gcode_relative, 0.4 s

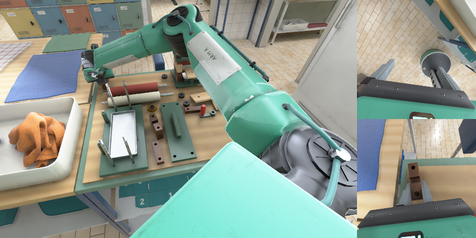R 862 -276 47, 59 -24 -77, -37 -93 0, 23. L 442 455 300, 0 0 -100, 0 -100 0, 110. Base. Head -44 47. Camera 113 -53 533, 49 -47 -73, -69 -72 0

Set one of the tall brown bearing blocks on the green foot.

T1 G91 G1 X-6.7 Y0.1 Z28.6 A0.0 B0.1 C2.8 S0.0
T2 G91 G1 X0.4 Y0.1 Z-0.2
